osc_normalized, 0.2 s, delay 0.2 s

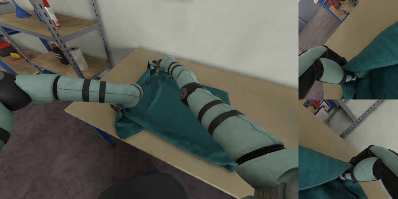R 818 -168 23, 34 17 -93, 83 41 38, 0, tips 13 37 105, 19 45 106, 4 41 106. L 504 58 25, 0 0 -100, -58 -81 0, 0, tips 13 -37 105, 19 -44 106, 4 -39 105. Base. Head -12 38. Camera 201 -18 465, 60 -16 -78, -20 -98 5

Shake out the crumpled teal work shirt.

[0.000, 0.000, 0.000, 0.000, 0.000, 0.000, -0.08, 0.000, -0.020, -0.003, -0.013, 0.019, -0.007, -0.003, 0.015, -0.008, 0.000, 0.000, 0.000, 0.000, 0.000, 0.000, -0.09, -0.006, 0.029, -0.001, -0.008, -0.017, -0.007, -0.002, -0.024, -0.003, 0.000, 0.000, 0.000, 0.000, 0.000]
